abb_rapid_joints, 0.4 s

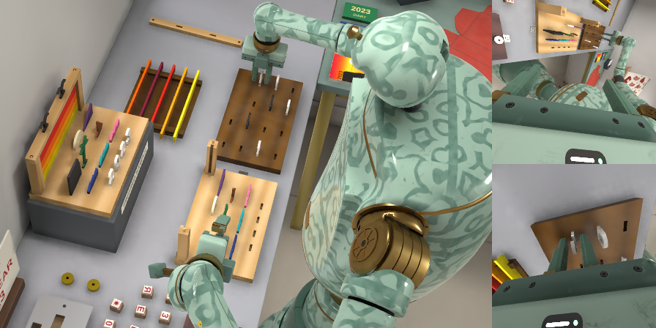R joints -5 44 12 74 74 -96 104, 290 -576 25, 0 1 -100, -100 10 0, 22. L joints 32 62 -40 128 125 -75 60, 314 140 298, -9 -76 -64, -7 -63 77, 110. Torso joints 467. Base. Camera 269 944 1628, 1 -61 -80, -99 -13 9
T_ROB_R: MoveAbsJ [-5.2,43.7,12.4,74.2,74.4,-95.8,104.4], vmax, fine, tool0;
T_ROB_R: g_MoveTo 22.3;
T_ROB_L: MoveAbsJ [32.1,62.2,-40.1,127.8,124.7,-75.1,60.5], vmax, fine, tool0;
T_ROB_L: g_MoveTo 110.0;
Set_torso [466.6];
Set_base [0.0,0.0,0.0];

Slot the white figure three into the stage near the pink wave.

T_ROB_R: MoveAbsJ [-5.2,43.7,12.3,74.3,74.2,-95.7,104.4], vmax, fine, tool0;
T_ROB_R: g_MoveTo 0.3;
Set_base [-0.1,0.0,0.0];
